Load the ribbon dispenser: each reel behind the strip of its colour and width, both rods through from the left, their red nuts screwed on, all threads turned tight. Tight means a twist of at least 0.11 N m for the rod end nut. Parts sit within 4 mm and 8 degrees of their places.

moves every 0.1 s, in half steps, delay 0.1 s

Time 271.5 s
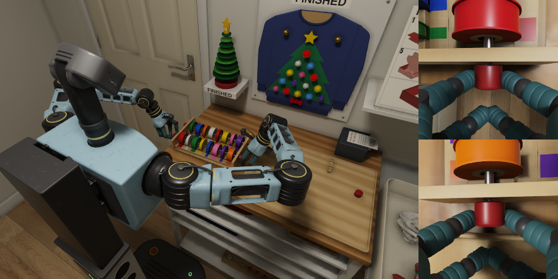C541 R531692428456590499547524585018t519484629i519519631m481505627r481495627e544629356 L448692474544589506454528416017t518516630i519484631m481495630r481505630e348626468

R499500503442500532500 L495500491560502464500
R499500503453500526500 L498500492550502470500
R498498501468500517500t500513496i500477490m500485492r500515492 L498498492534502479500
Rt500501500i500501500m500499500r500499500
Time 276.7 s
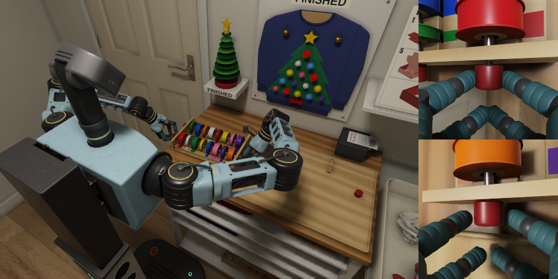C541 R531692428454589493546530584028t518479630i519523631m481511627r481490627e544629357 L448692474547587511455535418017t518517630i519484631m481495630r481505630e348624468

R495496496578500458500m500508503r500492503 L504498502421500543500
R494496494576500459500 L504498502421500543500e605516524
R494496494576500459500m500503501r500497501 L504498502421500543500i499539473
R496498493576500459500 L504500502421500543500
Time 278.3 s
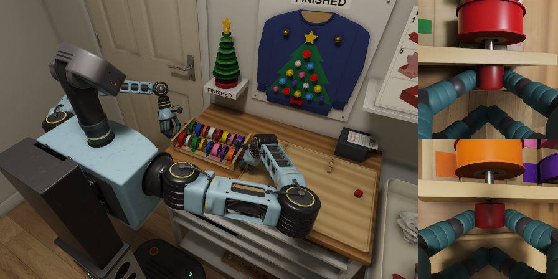C541 R531692428481588542546470583018t518484630i519519631m481505626r481495626e544628329 L449692473520589460454472416017t518517631i519485630m481495630r481505630e366624474

R500494504435500536500 L494498494568500462500t501474487i499539473
R500496504435500536500 L494498494566500463500i499539473
R499498503434500534500 L494500494566502463500t500474487i499539473
R499498503436500533500 L496500493568502462500i499539473
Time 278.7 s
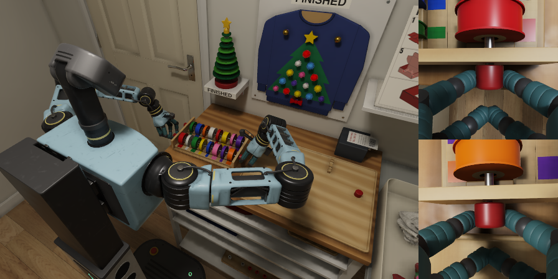C541 R531692428458591503548519586018t518484630i519519631m481505626r481495626e545629354 L448692473542591501453522415017t519517630i519484630m481495630r481505630e350622469

R499500503438500532500 L496500493565502461500
R501500502447500529500 L498500492555502467500
R501500502458500523500t500520491i500467482m500480487r500520487 L498500492543500474500
R500498500t500507498i500488496m500493497r500507497 L499498494526500485500
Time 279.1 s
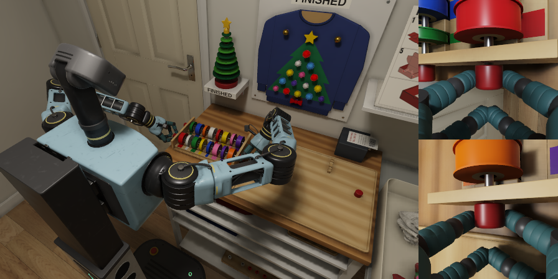C541 R531691428444579476541552575018t518484630i519519631m481505626r481495626e541631369 L448691474557577528460556428017t519517630i519484631m481495630r481505630e344626467

R500498500492500502500t500499500i500501500m500501500r500499500 L497498495510500494500
R501498497510500494500t500497500i500503500m500503500r500497500 L498498497493500504500e505488504
R500498496524500486500t500497500i500504500m500504500r500496500 L498500497475500513500e515472510
R499498494543500474500i500503500 L498500501456500524500
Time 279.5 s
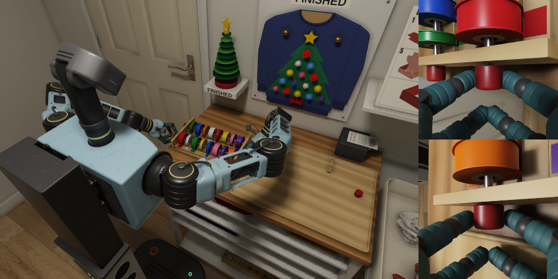C541 R531691428440574469538560570023t518481631i519521631m481507627r481493627e538633374 L448691473561571535463565433017t519517630i519484631m481495630r481505630e343628466

R499496494559502467500t500499500 L499498503439500534500
R498496492571500462500i500499500m500506502r500494502 L500498504429500540500
R497496495576500459500t500499500i500499500m500509503r500491503 L503496505422500542500
R495496496576500459500m500509503r500490503 L505498504421500543500
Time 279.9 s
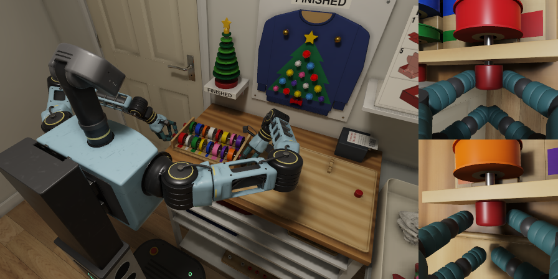C541 R531692428457590498547524585027t518480630i519523631m481512628r481488628e545629351 L448692473545589506454529416017t519517630i519484631m481495630r481505630e351620470

R494496494576500459500t501498500m500507502r500492502 L504498502419500544500
R494496494576500459500 L503498501419500544500
R494498494576500459500 L504498500421500543500
R496498493576500459500 L504500500421500543500
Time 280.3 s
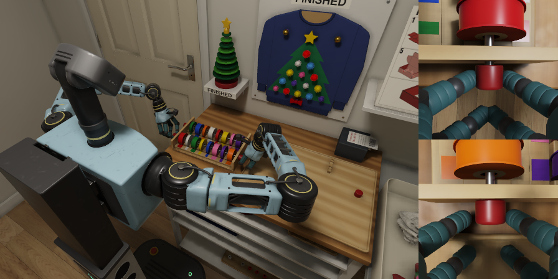C541 R531692428477591534547480586028t519478631i519523631m481520630r481480630e544628334 L448692474524592468452482414017t519517630i519484630m481495630r481505630e363621473

R496498493576500459500t500505501i500495500m500497501r500504501 L504500500424500541500
R494498494566498466500t500509501 L503500501434498534500
R490498494552496474500t500504501i500495500 L502500499448498526500
R491498496531496486500t500500499i500499500m500495500r500505500 L499500498468500517500
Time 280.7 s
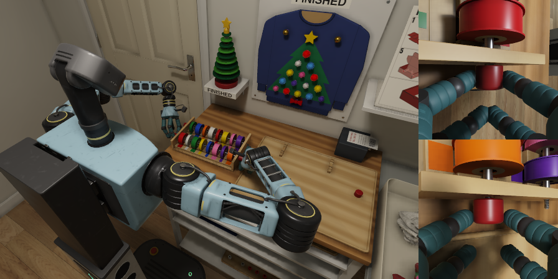C541 R532692428497572569538437568023t519481631i519520631m481519631r481482631e540627318 L448691473504572431462437432017t519517630i519484630m481495630r481505630e383630474

R492498498t500507497i500490496m500493497r500508497
Rt500518492i500475489m500478490r500522489
R496498498502500499500t500527487i500463479m500468480r500533479
R496498498t500523490i500467483m500477487r500523487
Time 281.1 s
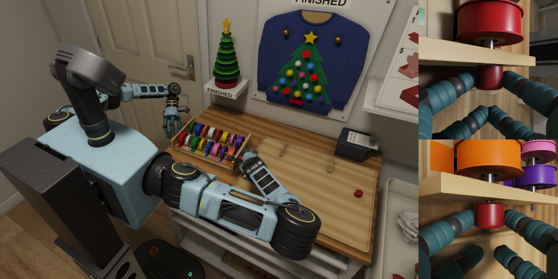C541 R531691428500562578532426559019t519484630i519519631m481506627r481495627e538627315 L448691473499562421467425442017t518517630i519484631m481495630r481505630e391634472

Rt500516494i500475489m500490495r500510495
Rr500510495
Rt500514495i500476490m500491496r500509496
R499498498495500503500t500513496i500479492m500493497r500506497 L497500499507500496500
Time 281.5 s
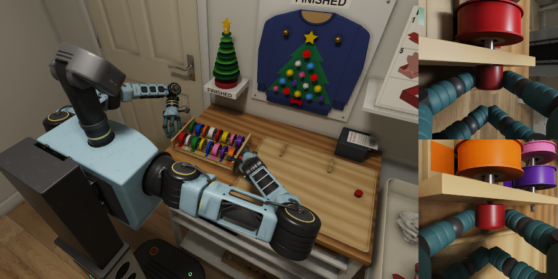C541 R531691428501562578532426559019t519484631i519519631m481506627r481495627e538627315 L448691473499562421467425442017t519517630i519484631m481495630r481505630e391634472

R500498500485500509500m500494497 L496498498515500491500
R501498502470500516500i500480492 L496498498532500483500e445462514
R499498503454500525500 L496496498547498474500
R498496501444500531500t499515494i500478491m500492496r500508496 L495496496559498467500
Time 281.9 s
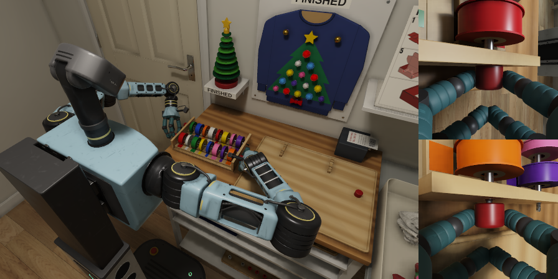C541 R532692428496573568538438568020t519483631i519519631m481507627r481495627e540627318 L449691473504573432462438431017t519517630i519484631m481495630r481505630e382629474

R497494502437500535500t499517493i500475489m500489494r500511494e529498580 L494496494565500464500
R497494502435498536500t500518492i500473487m500487493r500513493 L495496496568500462500
R499494503435498536500t500520491i500470485m500485491r500515491 L495496496568500462500
R499496503435500536500t500521490i500467483m500482489r500518489 L494496494567500460500
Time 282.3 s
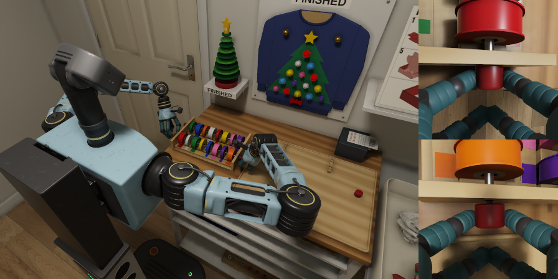C541 R531692428481588543546470583019t519484631i519519631m481506627r481495627e543627328 L449692473519590460454472416017t519517630i519484630m481495630r481505630e369623474

R499496503434500535500t500522489i500466481m500481488r500519488 L494496494567500460500
R500496504434500535500 L494498494566500463500
R500498504434500535500t500522489i500465481m500480488r500519488 L494498494566502463500
R500498504434500535500t500523489i500464480m500480487r500520487 L494500494566502463500
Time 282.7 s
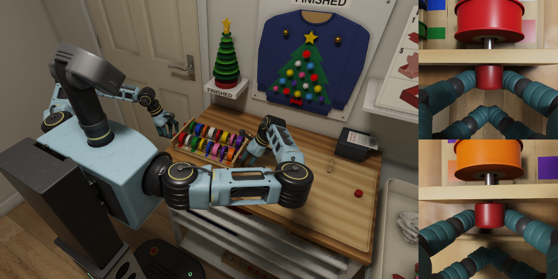C541 R531692428461592507548513587019t519484631i519519631m481506627r481495627e545628346 L448692473539592497453517414017t519517630i519484631m481495630r481505630e355619471

R500500504436500533500m500479487 L496500493567502460500
R500500504442500532500 L496500493560502464500
R501500502453500526500 L498500492550502470500
R500500500468500517500t500512495i500481492m500489494r500511494 L498498492534500479500e486526492
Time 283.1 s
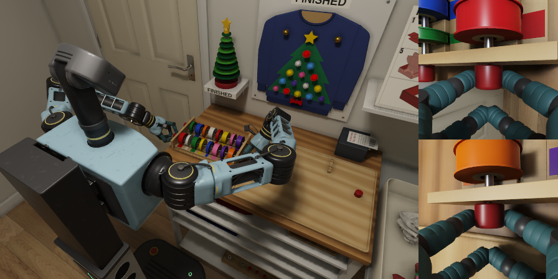C541 R531691428443579476541552575018t519484631i519519631m481506627r481495627e541631367 L448691474557577528460556428017t519517630i519484631m481495630r481505630e346623467

Rt500499500i500501500m500501500r500501500
R498500497501500497500t500498500i500502500m500502500r500498500 L498498497500500500500
R498498497514500489500t500496500i500504500m500504500r500496500 L499498498485500509500
R499498494533500481500t500495500i500505500m500508501r500490501 L500498500465500519500
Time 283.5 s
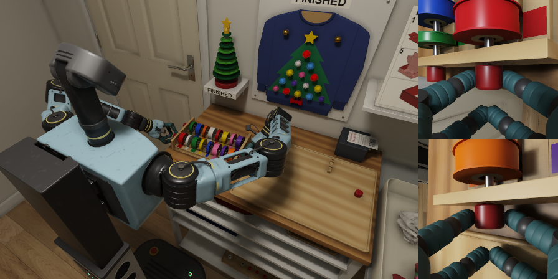C541 R531691428440574469538560570023t519482631i519521631m481508627r481494627e538633375 L448691473561571535463565433017t519517630i519484631m481495630r481505630e344626466

R499498494553502471500t500495500m500510503r500488503e539470398 L499498503447500529500
R499498494566502466500t500498500i500501500m500510503r500489503 L500498504434500537500
R496496493572500461500i500498499m500508502r500492502 L502496503424500541500
R496496493576500459500i500497499m500505501r500495501 L504496502421500543500
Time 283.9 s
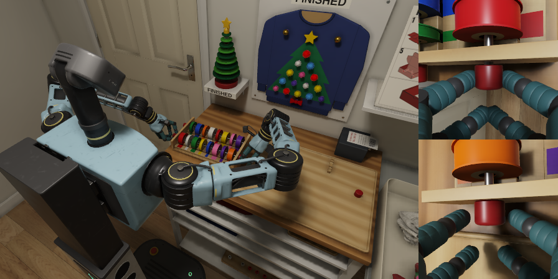C541 R531692428457590498547524585031t519477631i519525631m481519630r481481630e545628354 L448692474544589506454529416017t519517630i519484631m481495630r481505630e351618469

R495496496576500459500i500498500m500503501 L504498502421500543500
R495496496576500459500m500502501r500498501 L504498502420500541500
R494496494576500459500 L504498502420500541500
R494498494576500459500 L504500500421500543500
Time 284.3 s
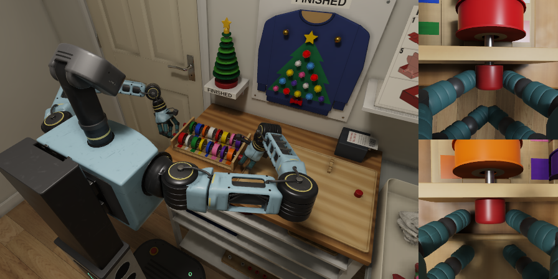C541 R531692428480590539547474585029t519477631i519523631m481522631r481478631e544627332 L448692474521590463453476415017t519517630i519484631m481495630r481505630e365620473

R494498494576500459500 L504500500421500543500
R494498494571498462500t500505500i500495500m500495500r500505500 L504500500428500539500
R492498495559498470500 L502500499440500531500
Ri500495500m500495500r500505500
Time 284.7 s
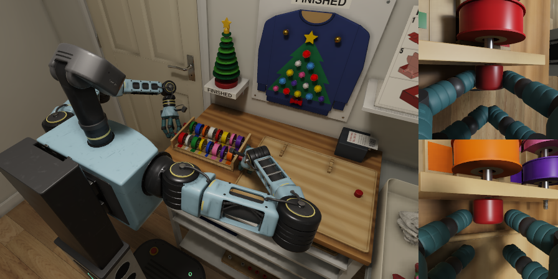C541 R532691428499570572536433565023t519480631i519520631m481519631r481481631e539627317 L448691473503569428464433435017t519517630i519484631m481495630r481505630e385630473

R492498498506498499500t499500500i500500499m500495500r500505500 L498500497495500503500
R497498499479498512500t500501500i500497499m500499500r500501500 L495498496523500488500e464472510
R498498501458500523500t500511496i500481493m500485494r500515494 L495498496547500477500
R498498501444500531500t500522490i500467484m500471484r500528484 L495496496559500470500
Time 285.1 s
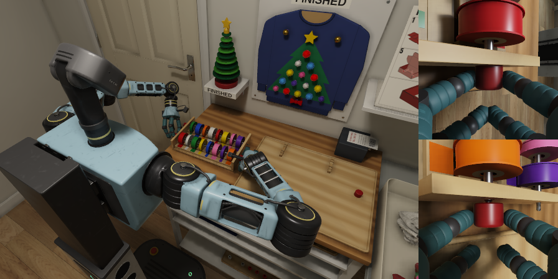C541 R532691428497570571537435566023t519481631i519520631m481516631r481485631e539627316 L448691473503571429463435434017t519517630i519484631m481495630r481505630e386630473

R497496502437498535500t500528485i500460475m500465476r500535476 L495496496565500464500
R497496502435498536500m500474481r500526481 L495496496567500460500e398450493
R497494502435498536500i500460475m500474482r500526482e523500601 L494496494567500460500
R498494504435500536500t500526487 L494496494568500462500
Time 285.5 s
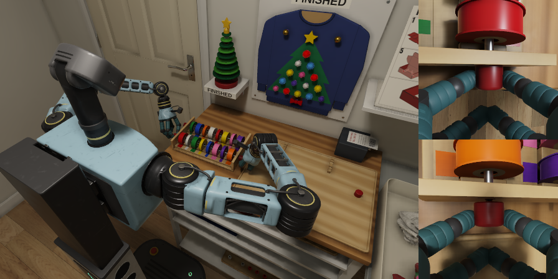C541 R531692428478590538547476585018t519484630i519518631m481505626r481495626e544628332 L448692473522591464453478415017t519517630i519484631m481495630r481505630e366619473

R498496504435500536500i500459474 L494496494566500463500
R498496504437500535500 L494498494566500463500
R499498503437500535500 L496498493565502461500
R499498503436500533500e484508629 L495500491567502460500
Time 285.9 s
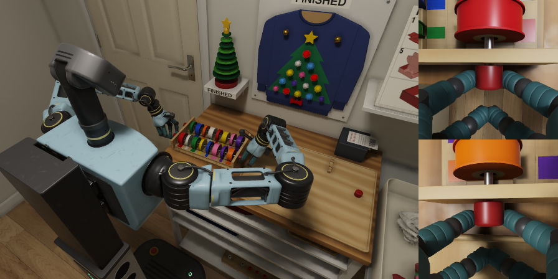C541 R531692428458591504547518586018t519483630i519518631m481505626r481495626e545629351 L448692474541591501453522415017t519517630i519484631m481495630r481505630e353615470

R499500503434500534500 L497500490567502460500
R500498504441500530500 L497500490560502464500
R499498503453500526500 L499500491550502470500
R498498501466500518500 L499498494536500478500
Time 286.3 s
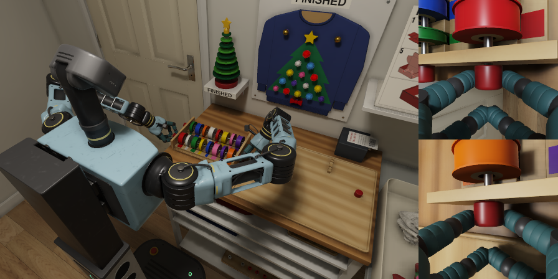C541 R531691428443579476541552575018t519483630i519518631m481505626r481495626e542631367 L448691474557577528460556428017t519517630i519484631m481495630r481505630e347619468

hold
hold
R498500497
hold
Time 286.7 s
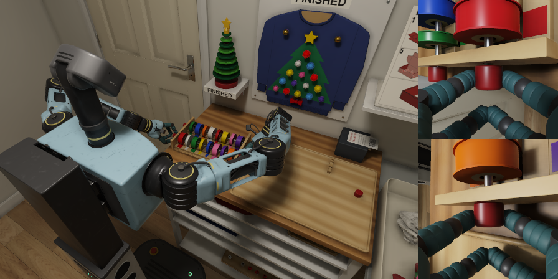C541 R531691428439572468538563568018t519484630i519518631m481505626r481495626e537633376 L448691473563569537464567435017t519517630i519484631m481495630r481505630e344624467

L501500497
Rt500520491i500467483m500480487r500520487
R499500498503498498500t500507498i500488496m500493497r500507497 L501500497500498500500
R499500498505496497500t500499500i500501500m500501500r500499500 L501500497497498502500
R499500498514496492500t500497500i500503500m500503500r500497500 L502500499486498508500
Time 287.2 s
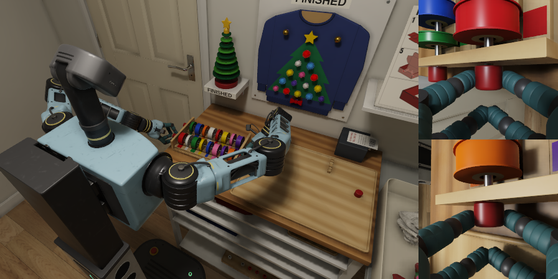C541 R531691428439572467537563568019t519483630i519519631m481505627r481495627e537633376 L448691473563569537464567435017t519517630i519484631m481495630r481505630e344624467

R499500498526498485500t500496500i500503500m500503500r500497500 L501500502474498515500
R500500496544500476500 L499498503454498525500
R499498494560500469500t500499500 L499498503439498534500e539452514
R498496492571500462500m500509502r500491502 L500496504428498539500
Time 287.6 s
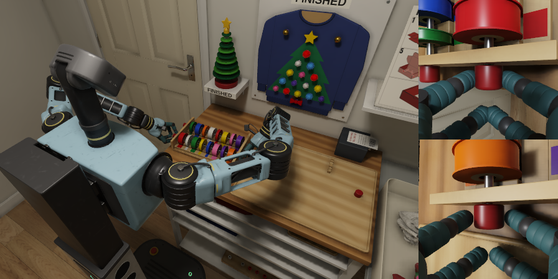C541 R531692428445580476540550576027t519479630i519522631m481509627r481492627e541631369 L448692473556578527460555426017t519517630i519484631m481495630r481505630e347621468

R496496493577500461500t500500501m500511503r500489503 L503496505422500542500
R497496495577500461500t500499501r500490503 L505498504420500541500
R495496496577500461500i500499500 L505498504419500539500
R495496496577500461500 L505498504419498539500
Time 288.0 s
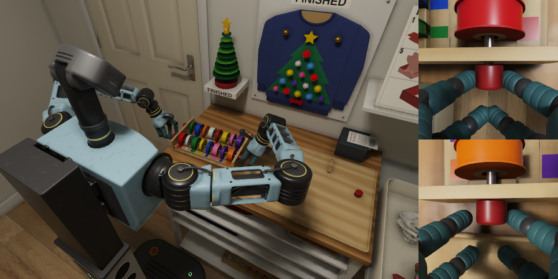C541 R531692428468593518547499589028t519478631i519523631m481518630r481482630e545628340 L448692473533593485453502412017t519517630i519484630m481495630r481505630e360616472

R494496494577500461500 L505500504420498541500
R494498494579500460500 L504500502420498541500
R496498493577500461500t500505500i500495500m500497501r500503501 L503500501421500540500
R494498494567498467500i500495500 L503500501434500534500
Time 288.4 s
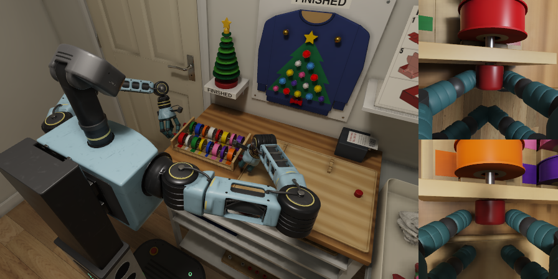C541 R532692429490581557541451577028t519478631i519522631m481520630r481480630e541628321 L448691473511581443459452423017t518517630i519484630m481495630r481505630e378625474

R492496495548498476500t500505500i500495500m500497501r500504501 L502500499450500525500
R491496496520498490500t499500500i500500499m500496500r500505500 L499500498479500512500
R495496499493498504500t500510496i500483493m500486494r500514494 L495500496507500496500e489484502
R498498501468500517500t500520491i500468484m500472485r500528485 L494498494535500484500e443458510
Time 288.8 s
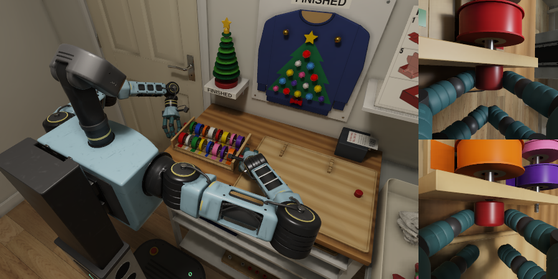C541 R531691428498566575533429562023t518481631i519521632m481516631r481484631e539627315 L449691473502565424467429438017t518517630i519484630m481495630r481505630e388631473

R498496501451500527500t500528485i500459475m500465476r500534476e515504529 L492498495554500473500e410444509
R496496500441500533500m500474482r500526481e527500572 L492498495564498467500e433462505
R497496502435498536500i500460475m500474482r500526481 L495496496567500464500e397452496
R498494504433498536500 L494496494568500462500
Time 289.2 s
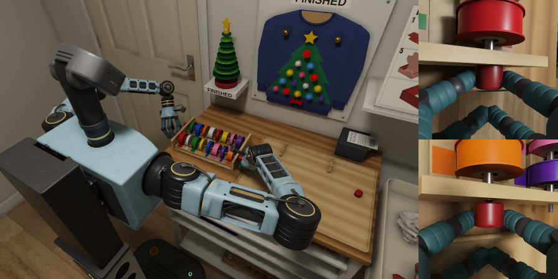C541 R531692428489580559541450576019t518483630i519518631m481505626r481495627e541628322 L448692473511581443459451423017t519517630i519484630m481495630r481505630e376623474

R499496503434498535500 L494496494568500462500
R498496504434500535500 L494496494568500462500e416466480
R499496503434500535500 L494498494566500463500
R499496503434500535500 L493498492566500463500
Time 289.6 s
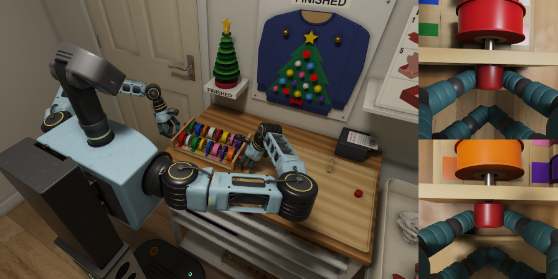C541 R531692428470592525547491588019t518483630i519518631m481505626r481495627e545627339 L449692473530593479453495412017t519517630i519484630m481495630r481505630e360616472

R499498503436500533500 L493500492566500463500
R499498503436500533500 L495500491566502463500
R501500502438500532500 L497500490565502464500
R500500500446498527500 L497500490556500469500
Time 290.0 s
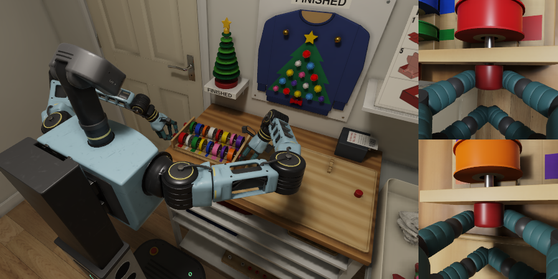C541 R531692428451587490544534583019t518483630i519518631m481505626r481495627e544629359 L448692474549586515457539419017t519517630i519484631m481495630r481505630e350615469

R498500501458498520500t500521490i500468483m500480487r500520487 L498498492544500476500
R499498498477500512500t500507497i500488496m500493496r500507496e473514556 L498498492526500485500e481542492
R499498498492500502500t500499500i500501500m500501500r500499500 L497498495510500494500
R500498496509500495500t500497500i500503500m500503500r500497500 L498498497493500504500
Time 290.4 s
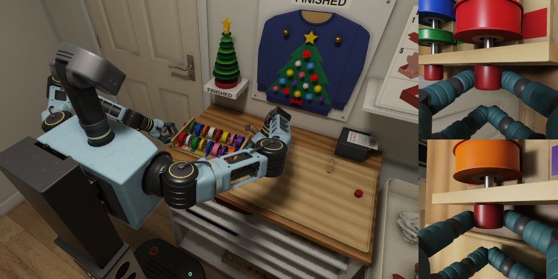C541 R531691428440573468537561571019t518483630i519518631m481505626r481495627e538633375 L449691474561571536464565433017t519516630i519484631m481495630r481505630e346623467

R497498495524500486500t500497500i500504500m500504500r500497500 L497498499478500513500
R499498494544502476500 L499500503456500524500
R499496494559502467500r500498500e540468380 L500498504439500534500
R499496494571502462500i500499500m500508502r500492502 L501496506428498539500
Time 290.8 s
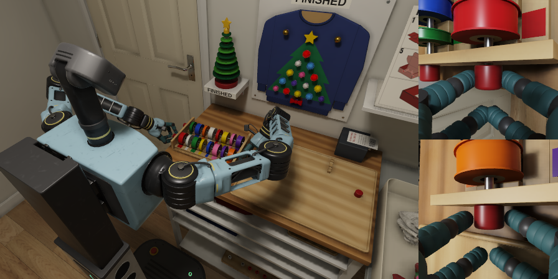C541 R530692428445580476540550577027t518479630i519522631m481509627r481491627e541631369 L448692473557578528460555426017t519516630i519484631m481495630r481505630e346621468

R496496493575500462500i500499500m500510503r500489503 L503496505422498542500
R494496494577500461500t501499500m500510503r500490503 L503496505420498541500
R495496496577500461500t501499500r500493502 L504498502419500539500
R495496496579500460500t500499500 L504498502419500539500
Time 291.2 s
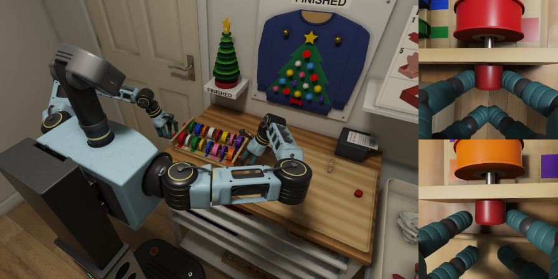C541 R531692428465593513547505588027t518479630i519522631m481518629r481482629e545627346 L448692473536593491454509412017t519516630i519484631m481495630r481505630e356615471

R496498493579500460500t500500501m500502501 L504498502420500541500
R496498493579500460500t500500501 L503500501420500541500
R496498493574500460500t500504501i500495500m500497501r500503501 L504500500421500540500
R494498494564498467500t500505500 L504502500432500534500
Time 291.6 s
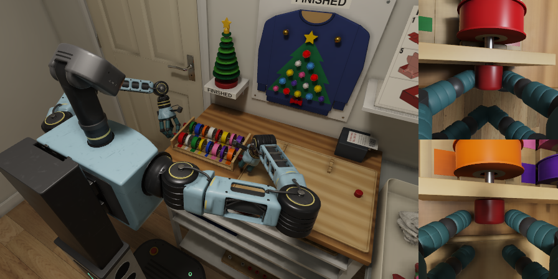C541 R532692428490581558541451577028t519478631i519522631m481521630r481479630e541627321 L448691473512582443459452422017t519516630i519484631m481495630r481505630e378624474

R490496494550496475500t500505500m500496500r500504500 L502502499446500527500
R490498494531496486500t500501500i500501500m500496500r500505500 L499502498468500517500
Rm500495500 L498500497485500509500
Rt500511496i500483494m500486495r500514495
